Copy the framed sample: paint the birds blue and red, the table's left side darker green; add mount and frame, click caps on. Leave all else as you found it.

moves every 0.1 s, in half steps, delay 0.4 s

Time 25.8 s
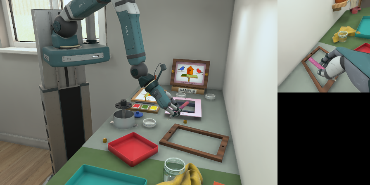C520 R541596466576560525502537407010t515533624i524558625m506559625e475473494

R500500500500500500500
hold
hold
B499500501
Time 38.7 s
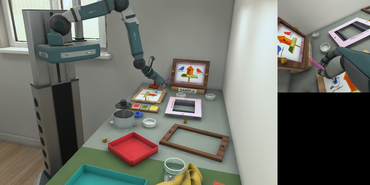C520 R541610601539556573562542434010t515534625i524558625m506559625e474486575

R503498502
R498500503
R495500504
hold
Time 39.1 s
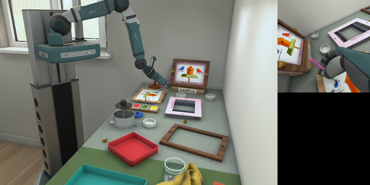C520 R543610600540556572561542433010t515534624i524558625m506559625e475487574

R500500500500500500500
hold
R500500500
hold
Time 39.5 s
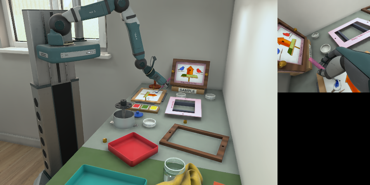C520 R544610601540556572561543433010t515534624i524558625m506559625e475487575

R497498505500498500500
R494498515500496500500
R491500520500496500500
R491500520500496500500
R492500514
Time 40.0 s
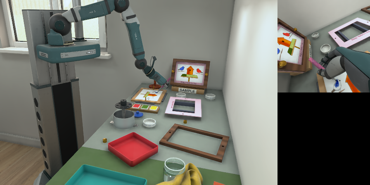C520 R544610601540556572561543433010t515534624i524558625m506559625e475487575

R495500509500498500500
R495500501
R495500497
R493498491500502500500
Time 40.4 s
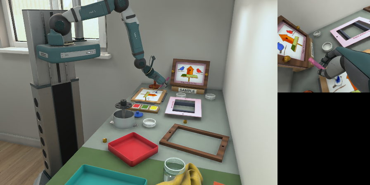C520 R542610605538557573563542435010t514534624i524558625m506559625e474487576

R494500487
R496500486500502500500
R499500486500502500500
R503500488500504500500
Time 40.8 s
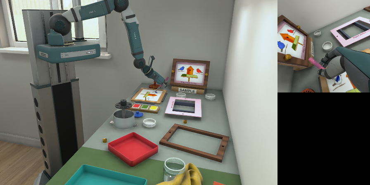C520 R541610605538557573563542435010t515534624i524558625m506559625e474487577

R505500487t501506499
R509500489
R509500489500502500500
R509500489
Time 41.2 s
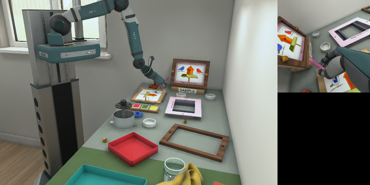C520 R540610602539557573562542434010t515534624i524558625m506559625e474486576

R508500491500502500500
R509500496
R510500499
R510498503
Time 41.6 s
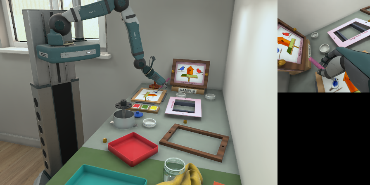C520 R542610600540557572561543433010t515534625i524558625m506559625e474486574

R506498506
R502500508
R497500510500498500500
R494500510
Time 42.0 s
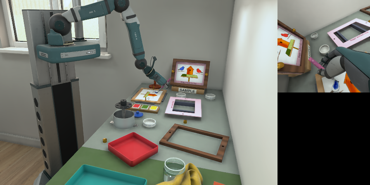C520 R544610599540557572560543432010t515534625i524558625m506559625e475487574

R493500512500498500500
R493500512500498500500
R495500513500496500500
R496498514
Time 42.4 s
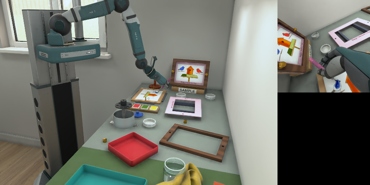C520 R544610601540557572561543433010t515534625i524558625m506559625e475487574

R497498512
R497500512501498498500
R496500511
R494500510500498500500
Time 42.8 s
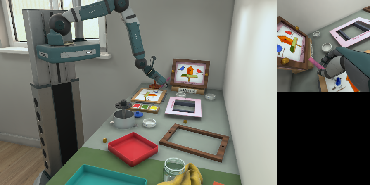C520 R543610604538557573562543434010t515534625i524558625m506559625e474487576

R493500508
R492500502500498500500
R492500498
R492498493500500500500
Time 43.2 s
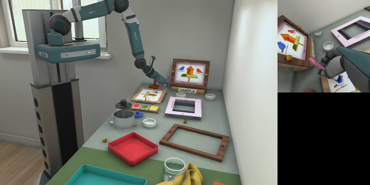C520 R542610606538556574563543435010t515534625i524558625m506559625e474487577

R493498489500502500500
R494500487
R494500487500502500500
R496500486500502500500
